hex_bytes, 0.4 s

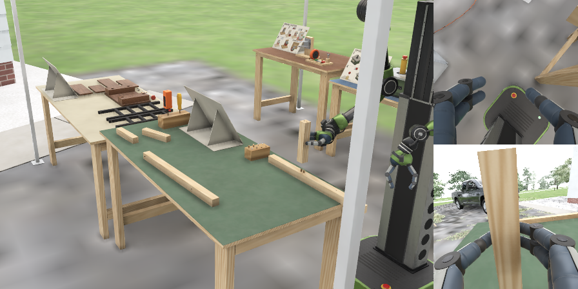R 409 823 2039, -86 0 -50, -50 -1 86, 29, tips 0 -23 144, 12 23 146, -12 23 146. L 800 942 1833, -1 90 -43, -90 18 40, 59, tips 0 38 145, 12 -38 147, -12 -38 146. Base. Camera 1815, 0 38 92, 100 0 0

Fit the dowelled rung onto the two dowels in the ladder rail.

7217FE7BA7FF808819E29800800800800800800800800800800800800800800800866800800800800800800800800800800800800
